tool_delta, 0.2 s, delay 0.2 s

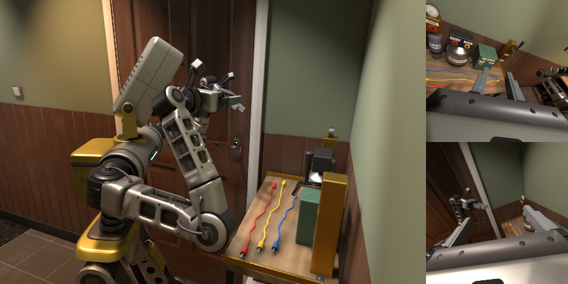R 18 134 793, 56 7 82, 82 4 -57, 110. L 104 230 1094, 58 37 -72, -65 -32 -69, 36. Base. Camera 621, 0 32 95, 100 0 0

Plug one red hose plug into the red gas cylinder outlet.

R500500500 L463457534532501487500 B500500500
